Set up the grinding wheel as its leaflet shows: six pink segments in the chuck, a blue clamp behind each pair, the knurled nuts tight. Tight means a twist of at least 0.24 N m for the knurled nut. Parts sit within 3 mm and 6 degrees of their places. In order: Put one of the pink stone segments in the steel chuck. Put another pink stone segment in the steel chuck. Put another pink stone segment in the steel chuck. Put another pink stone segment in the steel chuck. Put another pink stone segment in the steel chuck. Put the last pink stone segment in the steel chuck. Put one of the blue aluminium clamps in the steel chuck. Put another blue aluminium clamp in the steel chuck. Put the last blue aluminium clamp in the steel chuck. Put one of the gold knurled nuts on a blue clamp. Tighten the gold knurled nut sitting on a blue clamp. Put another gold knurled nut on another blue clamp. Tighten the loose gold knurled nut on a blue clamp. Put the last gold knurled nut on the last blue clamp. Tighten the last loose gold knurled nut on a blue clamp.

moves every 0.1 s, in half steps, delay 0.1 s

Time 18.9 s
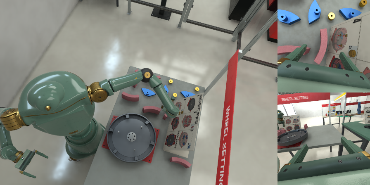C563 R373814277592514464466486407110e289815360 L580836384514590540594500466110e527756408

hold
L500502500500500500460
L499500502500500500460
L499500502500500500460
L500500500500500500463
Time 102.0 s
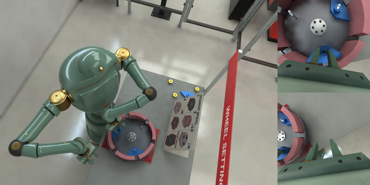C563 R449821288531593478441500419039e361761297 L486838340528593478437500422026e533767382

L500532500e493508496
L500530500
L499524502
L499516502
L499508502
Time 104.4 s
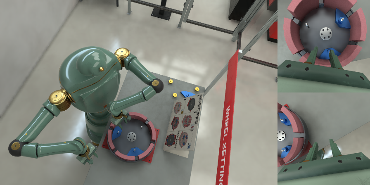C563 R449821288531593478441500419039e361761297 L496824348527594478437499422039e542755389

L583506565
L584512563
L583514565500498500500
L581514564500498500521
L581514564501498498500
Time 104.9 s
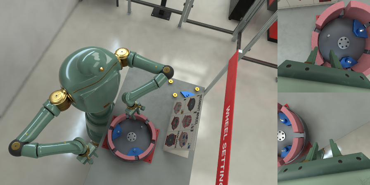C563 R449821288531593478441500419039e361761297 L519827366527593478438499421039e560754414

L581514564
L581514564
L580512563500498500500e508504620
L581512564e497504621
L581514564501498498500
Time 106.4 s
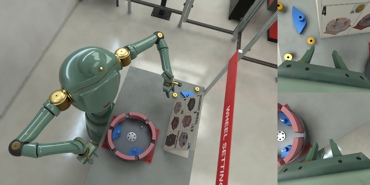C563 R449821288531593478441500419039e361761297 L587838418528594479441500419060e551765494

L593514543
L596514533499498497500
L598514521
L596512508501498498500
L579510497
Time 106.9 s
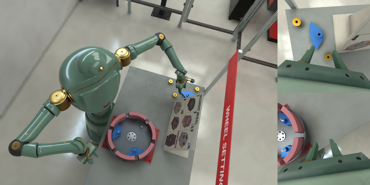C563 R449821288531593478441500419039e361761297 L614843427529593479442500419060e553765491

L558508488
L531504489
hold
hold
hold
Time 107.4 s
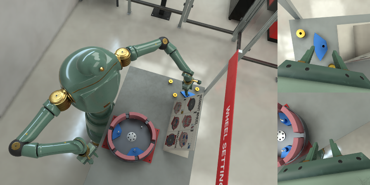C563 R449821288531593478441500419039e361761297 L625844426529593480442500418060e559764482

hold
hold
L504516497500498500500
L507534495e510500478
L508544493
L510546494
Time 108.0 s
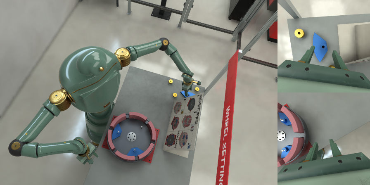C563 R449821288531593478441500419039e361761297 L625848425530593480443500418060e560765479

L509542496
L507532495
L504518497
hold
hold
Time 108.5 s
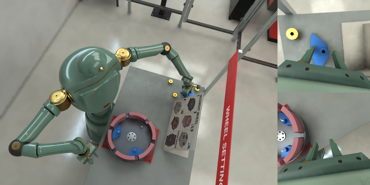C563 R449821288531593478441500419039e361761297 L628858424530593480443500418060e563768472

L500498500499500502460
L500498500499500502460
L500500500500500500460
L499500502500500500475
hold
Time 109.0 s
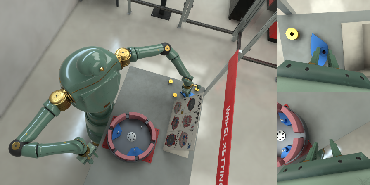C563 R449821288531593478441500419039e361761297 L628858424529593479443500418025e563768472

hold
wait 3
L492474502
L481448506500502500500
L455436512500506500500
L427436522500510500500
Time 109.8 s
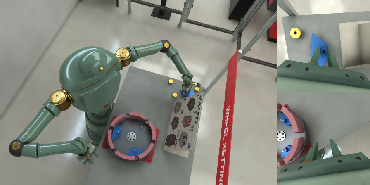C563 R449821288531593478441500419039e361761297 L625851425529594479442500418026e561766477

L411450527500512500500
L401464524500512500500
L397468511501514503500
L396468492501514503500
L401470469501516503500
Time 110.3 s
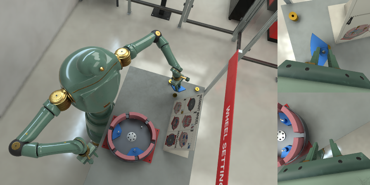C563 R449821288531593478441500419039e361761297 L599840430526594477433500426026e547766499

L406470452499516502500
L413472438500514500500
L421472428500514500500
L424472421499516502500
L430474419499514502500
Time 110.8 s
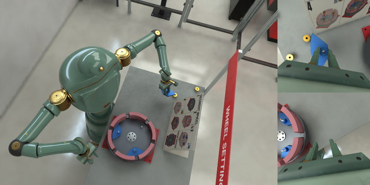C563 R449821288531593478441500419039e361761297 L575832414522594474424500435026e547766499

L433474417500514500500
L436474416500514500500
L435474413499514502500e549476408
L437474414499512502500e543472403
L437472414498512499500e535472392
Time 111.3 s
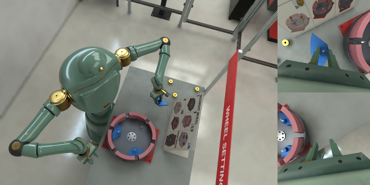C563 R449821288530593478441500419039e361761297 L557826391518594471416499446026e560761479

L434476415498512499500e527472390
L436474416498514499500e517470391
L436474416497514501500e507472393
L438478417497512501500
L440486418498512499500
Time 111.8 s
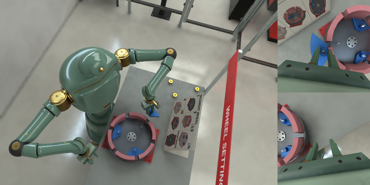C563 R449821288530593478441500419039e361761297 L539820367515594468410499456026e567753448

L445502425498512499500
L453520436497510501500
L472538460497506501500
L489544483
L497528496
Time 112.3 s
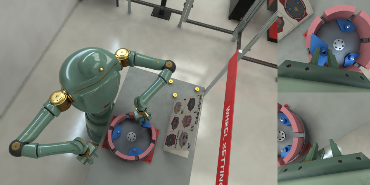C563 R449821288531593478441500419039e361762297 L527825350512593467407499463026e564755425

L500508500
hold
hold
L502514501
L503528499501502498500
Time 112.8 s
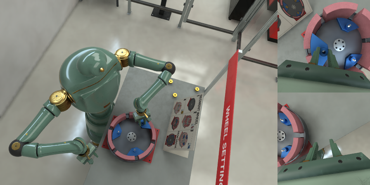C563 R449821288531593478441500419039e361762297 L527828350512593466407499463026e564758423

L503534499
L500530500500500500500
L499516502
hold
L499498502
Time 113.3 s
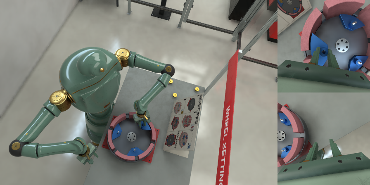C563 R449821288531593478441500419039e361762297 L528835350512593466407499464026e564762422

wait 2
L499504502
L499510502
L497512501500498500500
L497510501e497500496
L499504502500500500500
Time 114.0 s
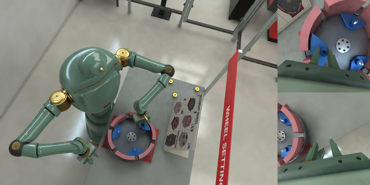C563 R449821288531593478441500419039e361762297 L527838350512593467407499464026e564764422

hold
hold
hold
L500512500
L500528500
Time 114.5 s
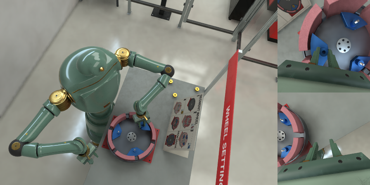C563 R449821288531593478441500419039e361761297 L527838350512593467407499464026e563764422

L499534502
L499532502
L499524502
L499516502
hold
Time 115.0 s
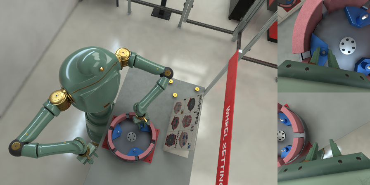C563 R449821288531593478441500419039e361761297 L527847350512593467407499464026e563769421

hold
hold
hold
L500500500500500500513
hold
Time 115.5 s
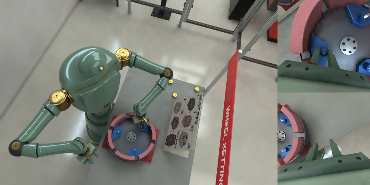C563 R449821288531593478441500419039e361761297 L527848350512593467407499464027e563770421

hold
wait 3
L499474502
L501446503499498502500
L509424509500490504500
L517414518501480507500e512448533
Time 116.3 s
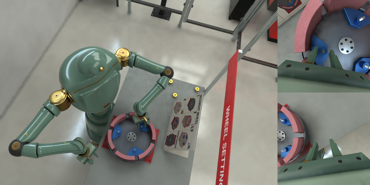C563 R449821288531593478441500419039e361761297 L528842350512593466407499463039e563767422

L535424537500460516500e515458558
L552444555501438523500
L563472568502424526500
L566500572501420528500
L569516571501416528500
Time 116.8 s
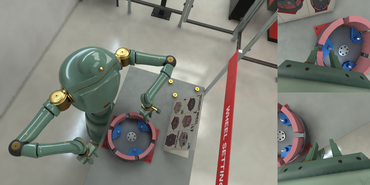C563 R449821288531593478441500419039e361761297 L538825361511595471434485426039e567759439

L570522572503416524500
L570522574504416522500
L570522574502416522500
L570522574503414520500e486504565
L568522573506414519500
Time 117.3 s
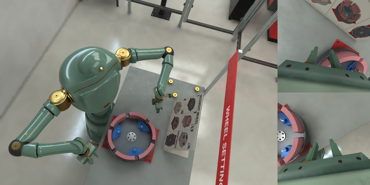C563 R449821288531593478441500419039e361761297 L558831381507598480512479403039e566766463

L569520571505414516500
L569520571506414514500
L568522573506416514500
L570522574507414513521
L569522571508416511500
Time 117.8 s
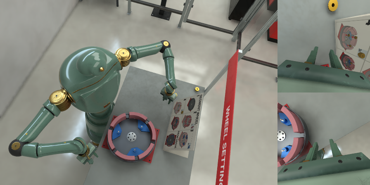C563 R449821288531593478441500419039e361761297 L577837401504599489582491444039e561767477

L567522570507416508500
L565526569508418506500
L561530564509424505500
L546534550508440502500
L529532531504462500500
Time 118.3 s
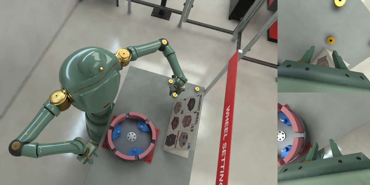C563 R449821288531593478441500419039e361761297 L595844421500600498598500520060e559768481

L513520514501484498500
L504506505501496498500
hold
hold
L498516499
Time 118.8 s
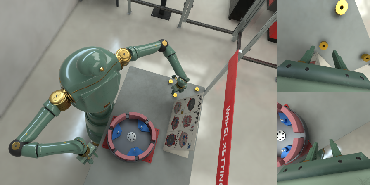C563 R449821288531593478441500419039e361761297 L599849425500600500593500538060e559770481

L498532499e508502486
L500542500499500502500e506506485
L500544500499500502500
L499540502
L500532500
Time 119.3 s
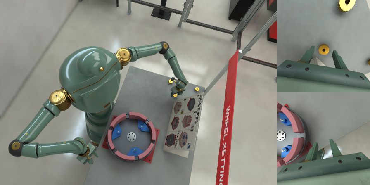C563 R449821288531593478441500419039e361761297 L599859425499600500593501537060e561772477

L500518500
hold
hold
L497498501500500500460
L499498502500500500460
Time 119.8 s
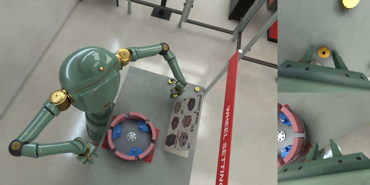C563 R449821288531593478441500419039e361761297 L599862425500600500593500537060e561773476

L500498500500500500460
L500500500500500500466
hold
hold
L496472500
L490442497500502500500
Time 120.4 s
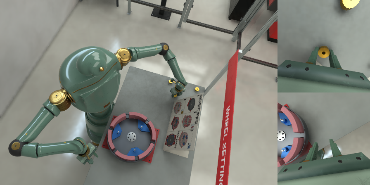C563 R449821288531593478441500419039e361761297 L599862425500600500593500537034e561773476

L474422486500506500500
L450418475500512500500
L429434464500516500500
L414454456502518501500
L407468453502520501500
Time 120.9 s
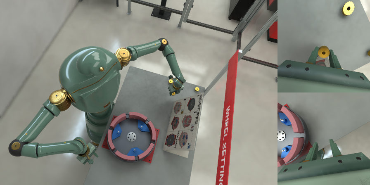C563 R449821288531593478441500419039e361761297 L589844420500600500595500530034e559768482

L404476451499520502500
L400482449499520502500
L401484452499520502500e516496466
L401482452499522502500
L405482449499522502500
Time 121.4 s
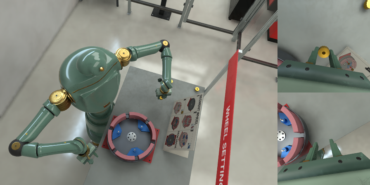C563 R449821288531593478441500419039e361761297 L562838406500600500599500511034e561767477

L404482446502522501500
L407482446502522501500
L409482442499522502500e514524410
L410482440499522502500e507540402
L411482437499524502500e499540391
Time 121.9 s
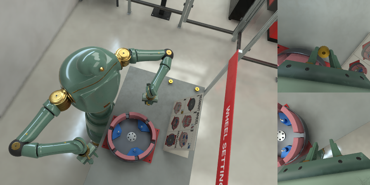C563 R449821288531593478441500419039e361761297 L537833391500600501600500490034e567770456

L413482433499526502500e492528384
L417482431500526500500
L420482430498526499500
L422482424497526501500
L426482422499526502500
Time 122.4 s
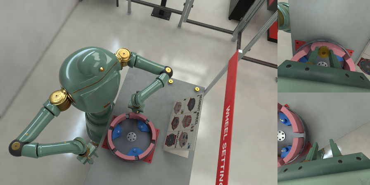C563 R449821288531593478441500419039e361761297 L513828372500600501594500466034e563776424

L429484421500526500500
L432486420498528499500
L434496424497526501500
L438510428497524501500
L450532441497520501500
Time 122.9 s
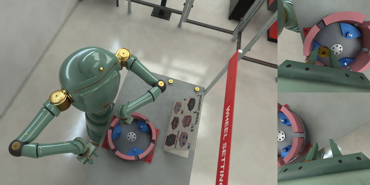C563 R449821288531593478441500419039e361761297 L493825351500600501583500444034e549773396

L465550456497514501500
L482558474499508502500
L496554491
L501532498
L502510501498500499500
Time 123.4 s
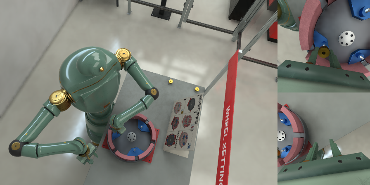C563 R449821288531593478441500419039e361761297 L484837340500600501575501434034e539780388

hold
hold
L504508502
L504516502500502500500
L501516503
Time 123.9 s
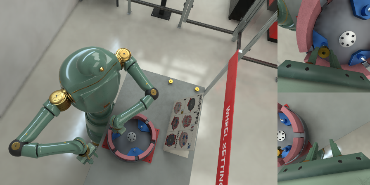C563 R449821288531593478441500419039e361761297 L485840340500600500575500434034e539781388

L499514502
hold
L502504501
hold
hold
L502500501500548500500
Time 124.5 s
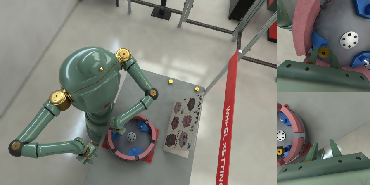C563 R449821288531593478441500419039e361761297 L485843340500600500575500434034e538783389

L502500501500596500500
L501500503500612500500
L501500503500614500500
L501502503500612500500
L503502504498614499500
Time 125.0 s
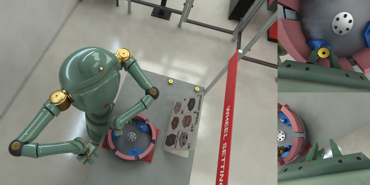C563 R449821288531593478441500419039e361761297 L485843341499600500506500400034e539776387

L503502504498616499500
L503502504498614499500
L503502504498612499500
L503502504498614499500
L503502504500614500500
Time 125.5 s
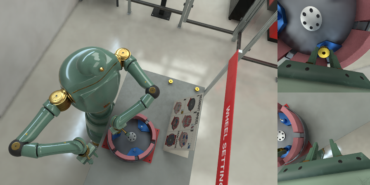C563 R449821288531593478441500419039e361761297 L485843341500600500414500449034e538767385

L504502502500614500500
L504502502500614500500
L504502502500616500500
L504502502500614500500
L504502502500614500500
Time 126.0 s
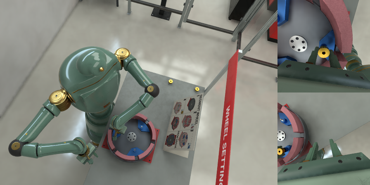C563 R449821288531593478441500419039e361761297 L485843341500600500415500552034e536760384

L504502502500614500500
L504502502500614500500
L504502502500614500500
L502502501500614500500
L502502501500612500500
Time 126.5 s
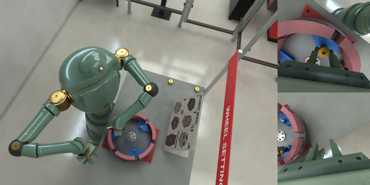C563 R449821288531593478441500419039e361761297 L485843340500600500507500600034e534755382

L502502501500614500500
L501502503500616500500
L501502503500608500500
L501502503500566500500
L503502504500522500500
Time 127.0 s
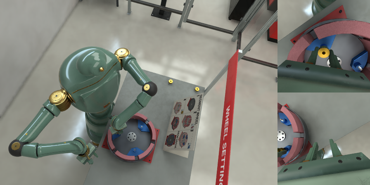C563 R449821288531593478441500419039e361761297 L485843340500600500591500543034e531751381

hold
hold
L503502504500500500512
hold
hold
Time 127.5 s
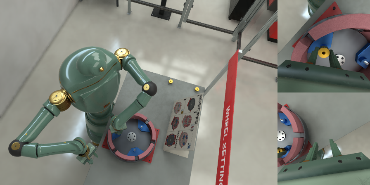C563 R449821288531593478441500419039e361761297 L485843340500600500594499534043e531751381

hold
L498500499500492500500
L498500499500452500500
L498498499500410500500
L498498499500390500500
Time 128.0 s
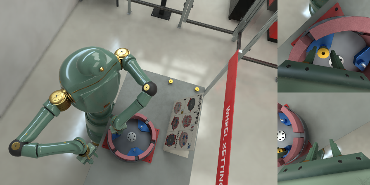C563 R449821288531593478441500419039e361761297 L485843340500600500588499548046e532751381

L500500500500386500500
L501500503500386500500
L501500503498386499500
L499500502498386499500e512522507
L499498502500388500500
